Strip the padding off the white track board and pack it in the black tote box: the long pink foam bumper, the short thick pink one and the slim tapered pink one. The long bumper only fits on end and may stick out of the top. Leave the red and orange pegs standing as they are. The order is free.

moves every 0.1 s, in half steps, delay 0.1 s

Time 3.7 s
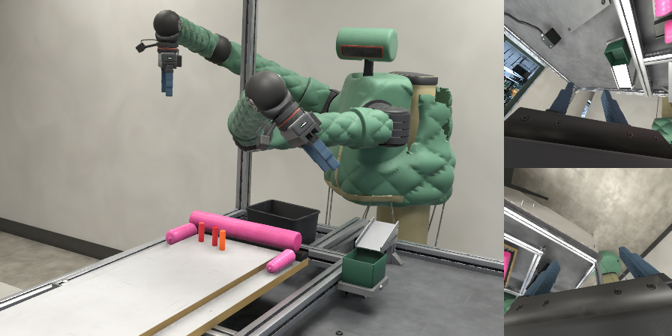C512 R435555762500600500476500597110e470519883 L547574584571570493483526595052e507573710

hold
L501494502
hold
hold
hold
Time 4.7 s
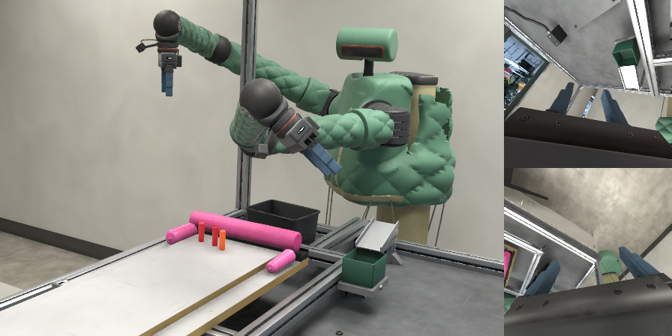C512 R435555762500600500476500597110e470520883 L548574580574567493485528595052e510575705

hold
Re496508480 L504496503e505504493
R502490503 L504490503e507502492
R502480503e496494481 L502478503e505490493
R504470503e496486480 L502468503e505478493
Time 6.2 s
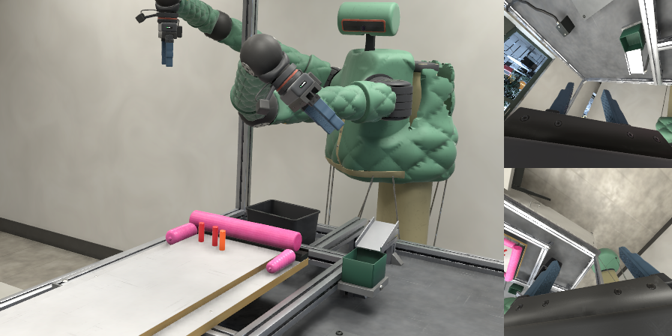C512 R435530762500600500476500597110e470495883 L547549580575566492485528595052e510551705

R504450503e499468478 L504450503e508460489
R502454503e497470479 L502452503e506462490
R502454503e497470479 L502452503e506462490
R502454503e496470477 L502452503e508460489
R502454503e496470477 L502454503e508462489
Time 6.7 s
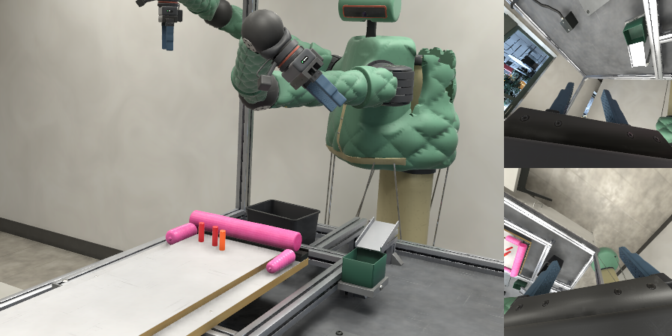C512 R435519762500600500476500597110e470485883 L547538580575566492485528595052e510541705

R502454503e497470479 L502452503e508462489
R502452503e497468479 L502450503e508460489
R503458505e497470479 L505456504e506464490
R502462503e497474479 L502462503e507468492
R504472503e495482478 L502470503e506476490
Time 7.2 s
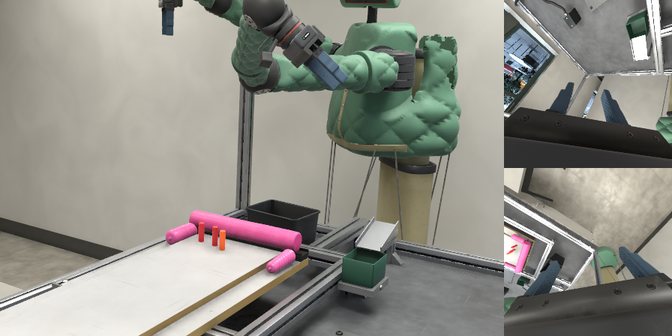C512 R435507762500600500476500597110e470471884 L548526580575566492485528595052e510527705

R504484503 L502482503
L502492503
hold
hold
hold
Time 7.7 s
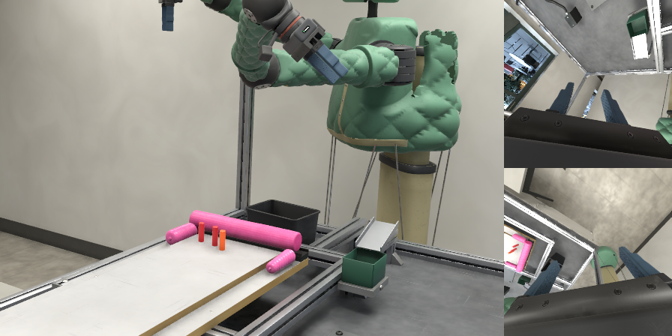C512 R435505762500600500476500597110e470469884 L547525580575566492485528595052e510526705

hold
L498494497499506494500
L493494488498514488500
L488494479496520481500
L485492474498522476500
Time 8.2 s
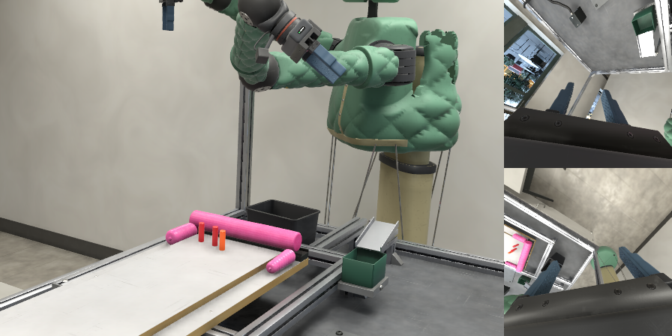C512 R435505762500600500476500597110e470469884 L546524577579560485496530595052e510530706

L483492470498524471500
L483490469496524472500
L481490470496524472500
R503496505 L482488471498524471500
L479490470499524469500
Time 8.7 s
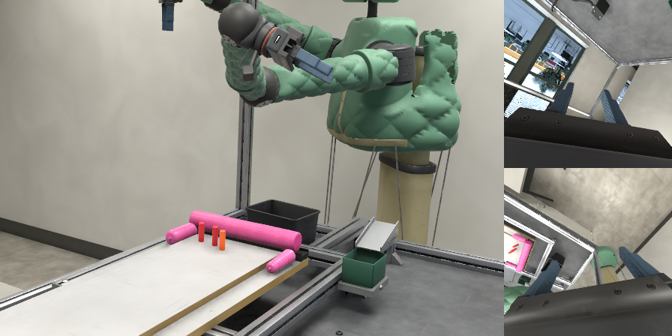C512 R435505762500600500476500597110e470469884 L540523568586538466524529592052e510541706

L477490471499524469500
L477490471497522470500
L476490470498522471500
L476490470499522469500
L475488471499522469500
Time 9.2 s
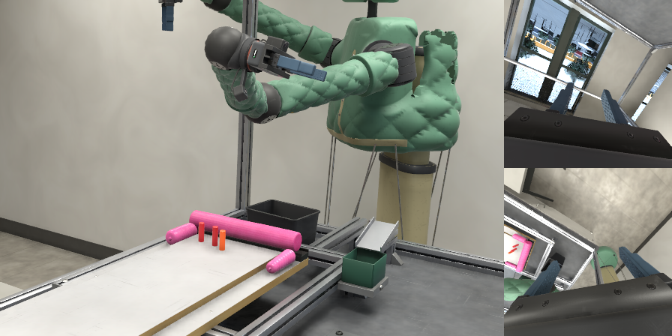C512 R435505762500600500476500597110e470469884 L533521559584512447550520584052e513553706

L473490472499522469500
L471488473499520469500
L471488473498520467500
L473488472498520467500
L470490471499520469500
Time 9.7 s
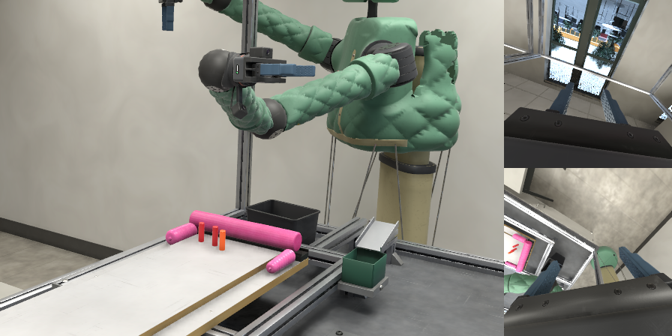C512 R435505762500600500476500597110e470469884 L525520551573488433568502573052e518564704

L468492472499520469500
L467490473498520467500
L468490475498518467500
L468490475498518467500
L466492476498518467500
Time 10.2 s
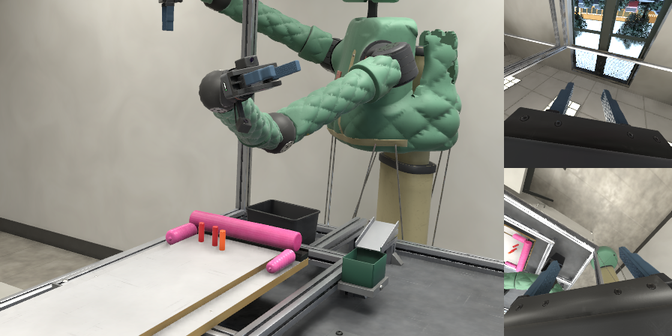C512 R435505762500600500476500597110e470469884 L515519542553468422577481561052e525573700

L465492474498518467500
L465492474496518468500
L466494476496518468500
L464494477497518465500
L462494477497516465500
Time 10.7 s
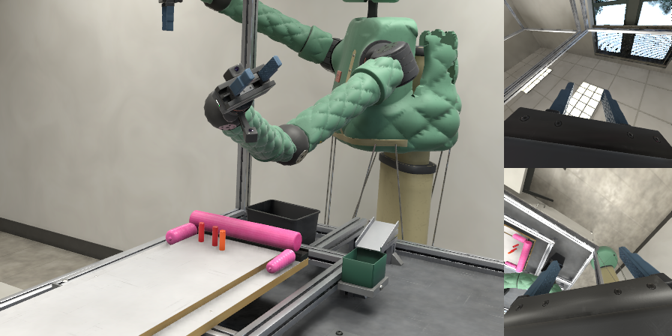C512 R435505762500600500476500597110e470469884 L506518535531454417577460550052e532578695

L464494477495516466500
L462496477497518465500
L463496479498516467500
L462496480497516465500
L461498483495516466500
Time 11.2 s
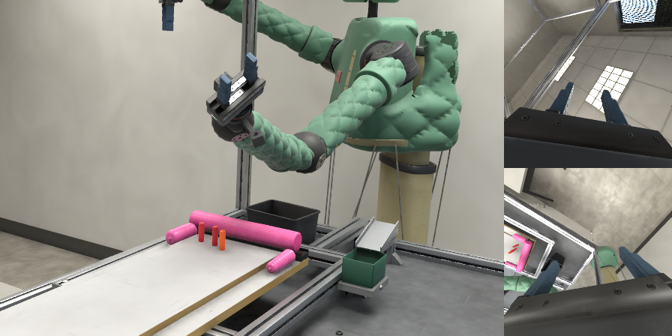C512 R435505762500600500476500597110e470469884 L495519528503446416567438541052e544582687

L464502485495516466500
L465506490495516466500
L468510495495516466500
L470514499495516466500
L469516501494516464500
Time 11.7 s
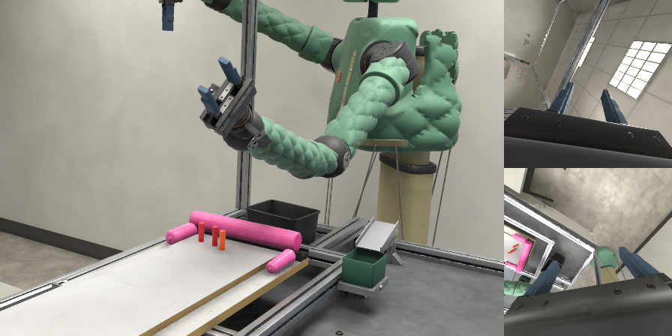C512 R435505762500600500476500597110e470469884 L484523523471447420548420536052e562582674

L469518501494516464500
L471522505492514465500
L472524507492514465500
L475530512492514465500
L478534514490514466500
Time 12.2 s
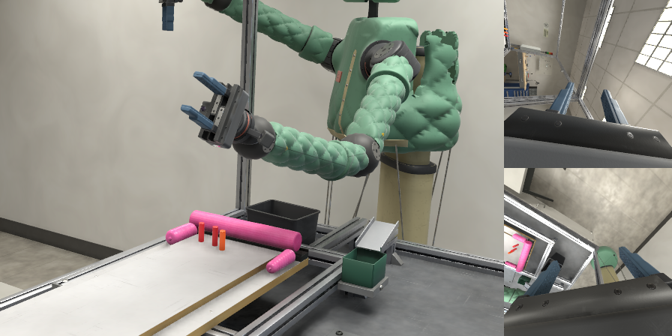C512 R435505762500600500476500597110e470469884 L476530523448454428527411537052e576578666

L481534515491514468500
L487526514493512472500
L495512512
L500502512499502494500
hold
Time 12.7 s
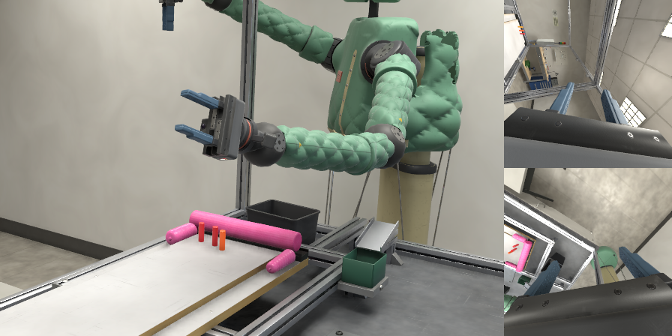C512 R435505762500600500476500597110e470469884 L472538524433464435510409540052e590570658

hold
L502502512501504493500
L502510515502506483500
L503516521504506475500
L502526529507506467500
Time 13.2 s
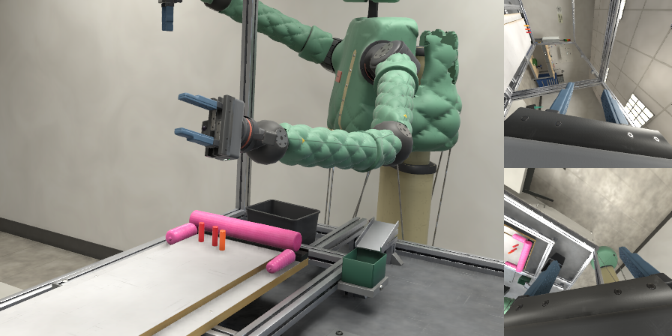C512 R435505762500600500476500597110e470469884 L471539525428471437503408539052e595568656

L505534534507508464500
L510538538505510463500
L515542540505508468500
L518542540504508470500
L519542542503508473500
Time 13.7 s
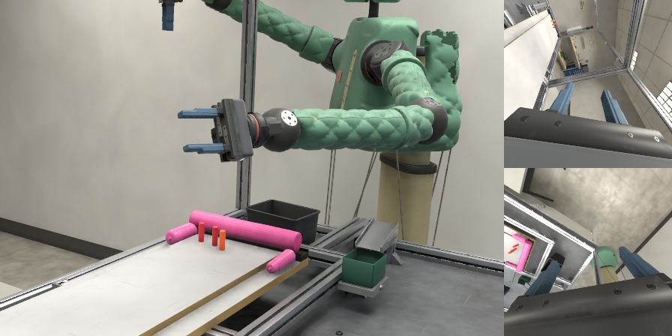C512 R435505762500600500476500597110e470469885 L472549533419497441477410536052e613552649

L525540541501508477500
L524542544500508479500
L523538542499508482500
L524538544498508485500
L527546549498510485500
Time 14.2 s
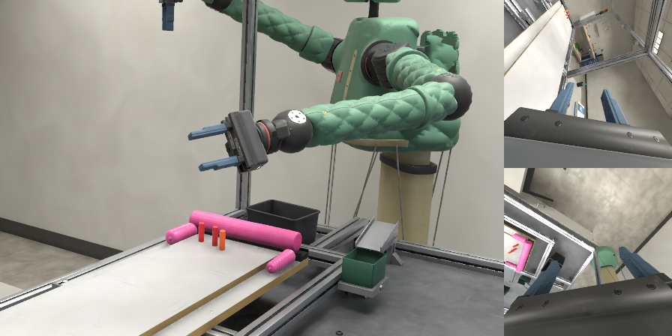C512 R435505762500600500476500597110e470470884 L479560542416514447461416539052e628534646

L529554552497510483500
L531548547497510483500
L523542542498508485500
L519530535499504489500
L517528531499502489500
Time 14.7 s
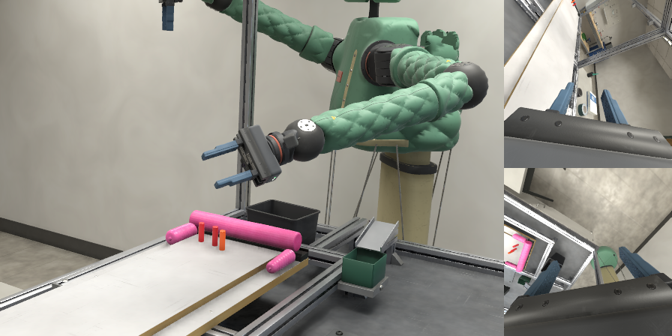C512 R435505762500600500476500597110e470470884 L484571551415524452454423543052e636528646

L515526526500502491500
L513516523501502493500
Re500510475 L514516522501502493500e480480497
L514514522500502491500e482482496
Re499510473 L517514523500502491500e483480498
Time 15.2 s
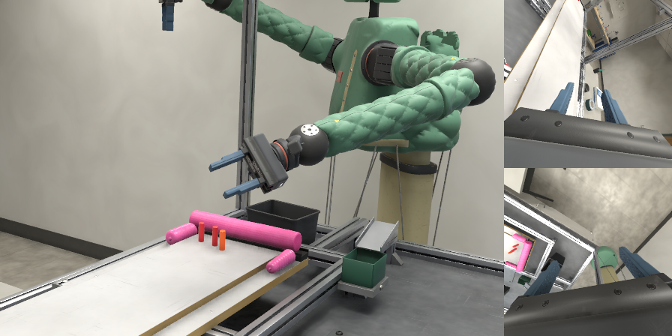C512 R435505762500600500476500597110e470470884 L487577556417529453449426544052e639526647

L519510522500502491500e487482501
Re499510473 L520506519500502491500e486482499
L518504515501500493500e486486499
L518506515501500493500
L514506517502500492500
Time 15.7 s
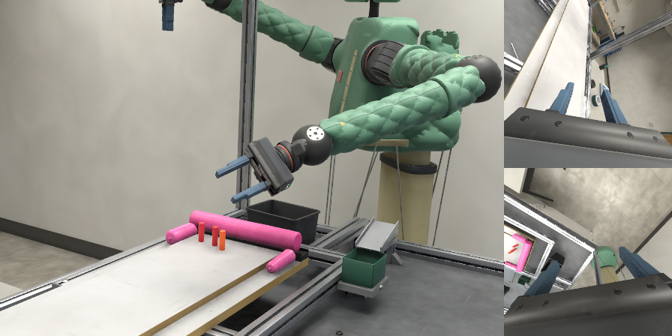C512 R435505762500600500476500597110e470469884 L491580561419535454444430545052e643525647

L511508517502500492500
L511506517501500493500
L512508518501502493500
L512506518501502493500
L514506517501500493500
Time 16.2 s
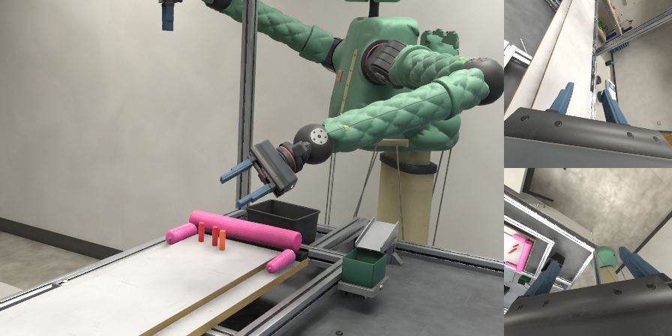C512 R435505762500600500476500597110e470470884 L494584564421541455440434544052e646526648

L519510522501500490500
L535522542504502482500
L558538566504504470500e533520507
L574546580506506465500e542514509
L579546584507506464500e543500511
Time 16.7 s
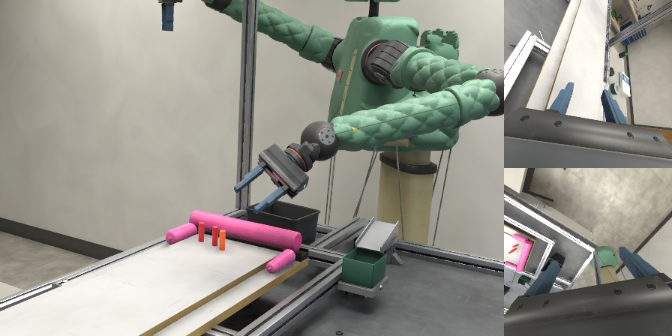C512 R435505762500600500476500597110e470469884 L503591575429555457430444544052e655533650

L579546584507508464500
L582546585507510464500
L578540578508510468500
L572538568508510473500
L559530557506508478500
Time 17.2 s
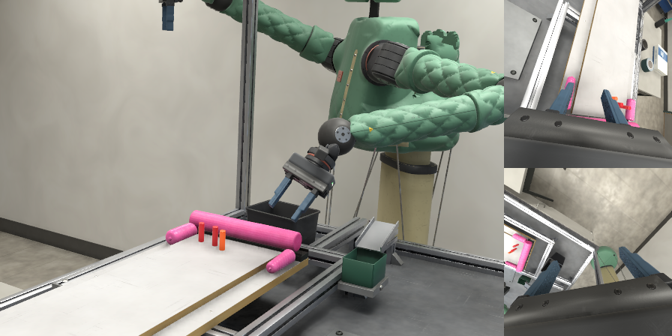C512 R435505762500600500476500597110e470470884 L526604597447578467419466548052e673537656

L540518539506506485500e506506503
L522508522504502491500e494500497
Le484494493
hold
hold
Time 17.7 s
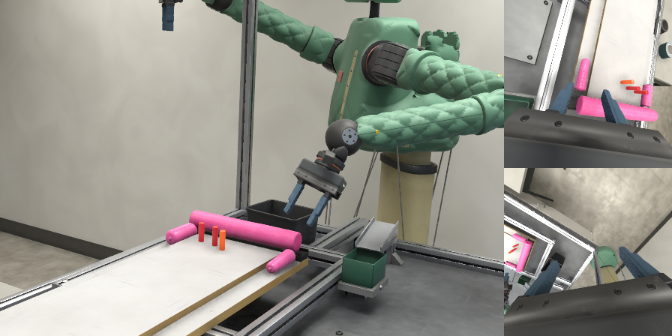C512 R435505762500600500476500597110e470470884 L531607602453583470418471548052e677539658

hold
hold
L503494505
L501494506
hold
hold
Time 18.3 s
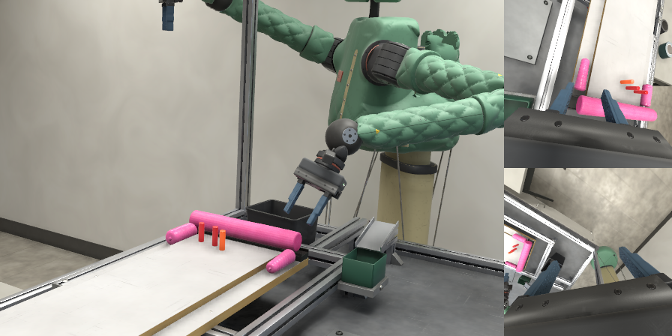C512 R435505762500600500476500597110e470470884 L531607602453583470418471548052e677539658

hold
L495522498
L489550492500502500500
L484568488
L483572486498502501500e431460470
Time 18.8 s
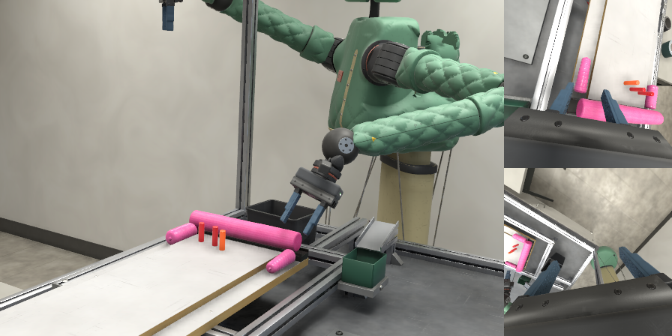C512 R435505762500600500476500597110e470470884 L528616600452583470418471549052e671536655

L484562488e430462473
L483550491
L482534492
L485526494
L492514498
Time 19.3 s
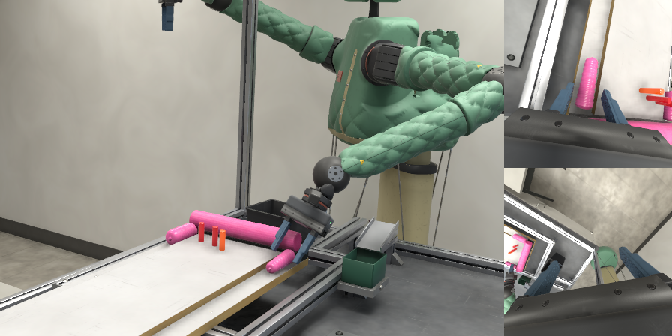C512 R435505762500600500476500597110e470470884 L524629597452582470418470550052e662531652

hold
hold
L502496503500500500496
L502496503
L502496503500500500496
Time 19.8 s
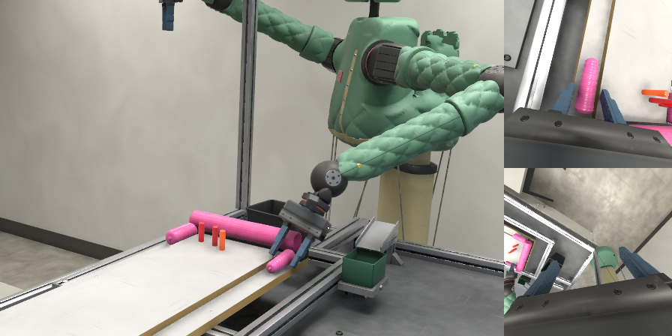C512 R435505762500600500476500597110e470470884 L523631596452583470418471550048e659531651

hold
L502496503500500500496
hold
L502494503500500500496
hold
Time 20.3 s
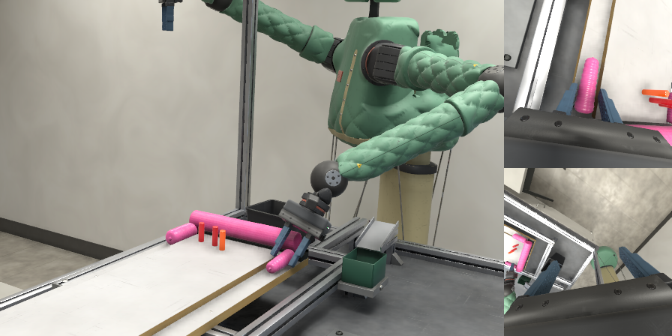C512 R435505762500600500476500597110e470470884 L523631596452583470418471550035e659531651

L502496503500500500496
hold
L502496503500500500496
hold
L501496502500500500496
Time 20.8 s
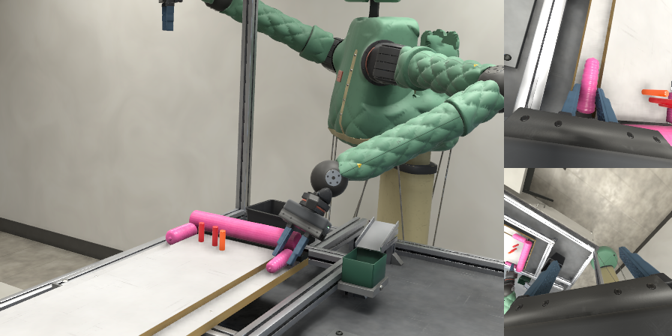C512 R435505762500600500476500597110e470470884 L523631596452583470418470550029e659531651

hold
hold
hold
L501470502500500500496
L499442503499500498500
L501420511501502493506
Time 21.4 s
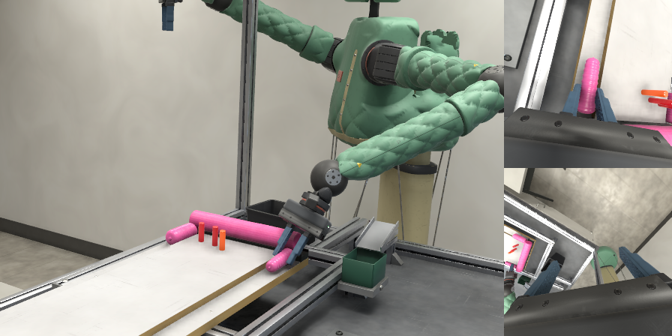C512 R435505762500600500476500597110e470470884 L523627596452583470418471550027e661531652

L505410525502502487500
L508410544502502483500
L509422561503502477500
L511448581503504473500
L511474597502504471500
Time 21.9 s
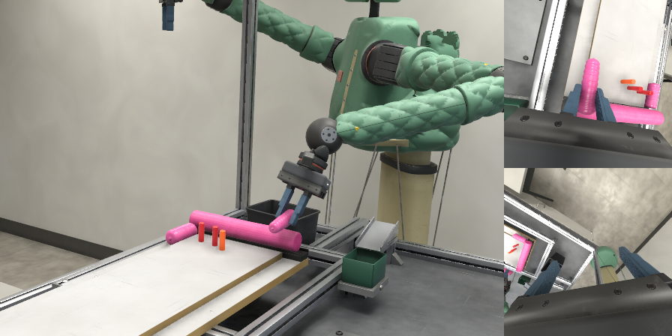C512 R435505762500600500476500597110e470470884 L524606606465589473416482551026e665530653

L512494603503502473500
L511504611504502475500
L510506609505504476500
L511506611504504475500
L514506607503502476500
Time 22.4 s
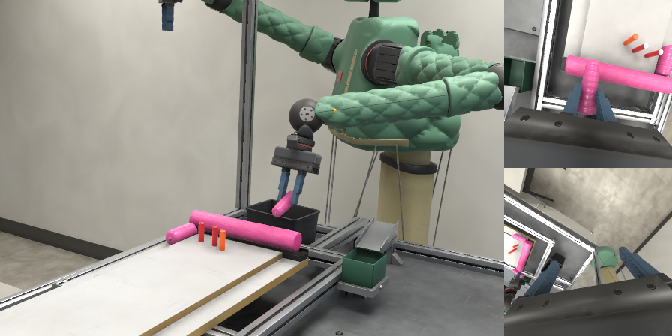C512 R435505762500600500476500597110e470470884 L527605631483596476415499553026e661529651

L512506608503502476500
L510506609504504475506
L510506609504504475500
L512508608504502475500
L511506606503502477500
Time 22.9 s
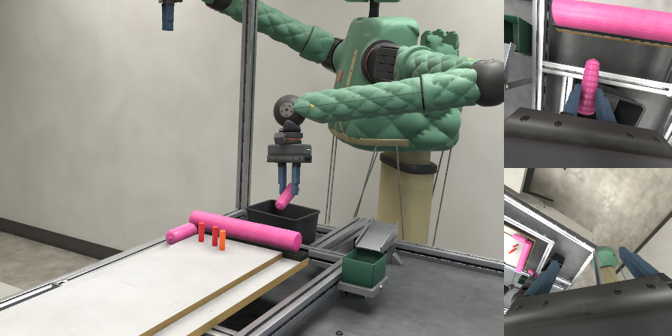C512 R435505762500600500476500597110e470470884 L530608662506597478419518556026e646527648

Re499510478 L511504602503502477500e418490488
L511504594503502480500
L508500576502502483500
L508500551502502487500
L506498527
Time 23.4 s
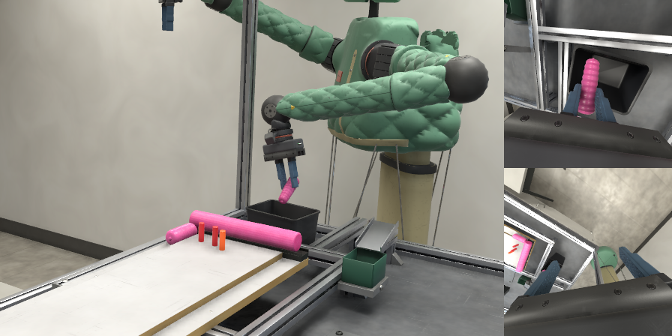C512 R435505762500600500476500597110e470470884 L532609684523595480425530558026e631525646

hold
L502498503
R504496503
hold
R500498504
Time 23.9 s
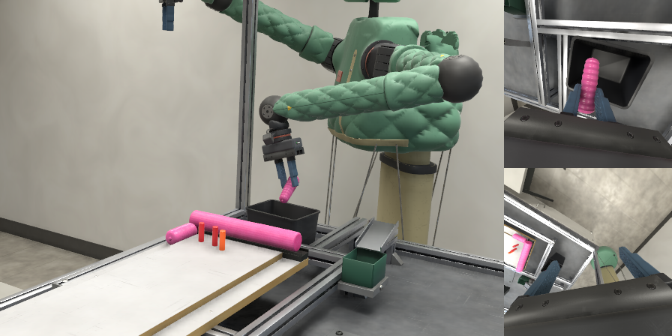C512 R435505762500600500476500597110e470470883 L532609686524595481425531558026e631525646

hold
L501498502
hold
hold
hold
hold
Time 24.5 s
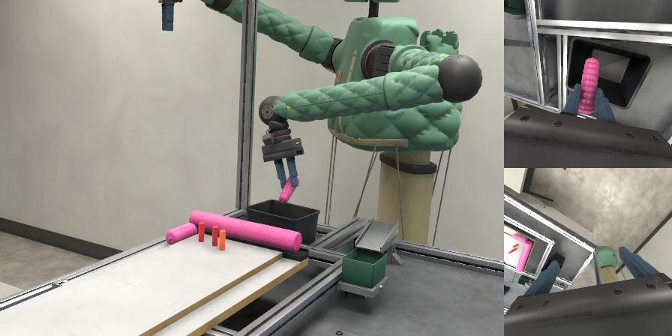C512 R435505762500600500476500597110e470470884 L532610686524595481425531558026e631525646

L503520494
L504546486
L508570486
L512586489
L514594492e467510498
